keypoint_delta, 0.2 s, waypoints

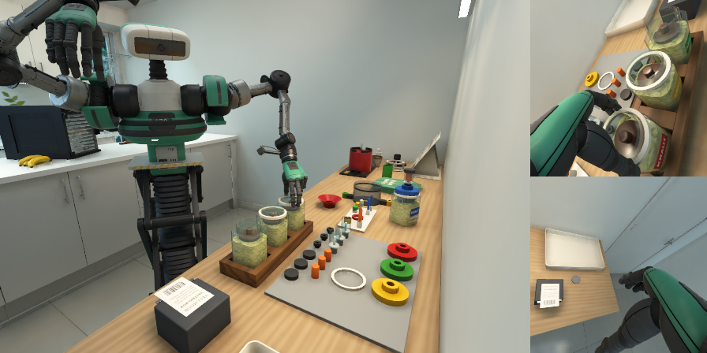R -343 -56 572, 0 100 0, 29 0 -96, 96, tips 15 -12 123, 21 106 124, 4 106 125, -13 107 122, -28 104 102. L 91 346 926, 2 100 -1, -26 1 97, 86, tips 14 5 125, 24 -95 126, 7 -96 125, -10 -43 55, -22 -42 51. Base. Camera 491, 0 27 96, 100 1 0

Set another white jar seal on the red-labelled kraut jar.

R500500500 L500501501502500496499501504t500501500i500499500m500499500r500500500l500500500 B500500500
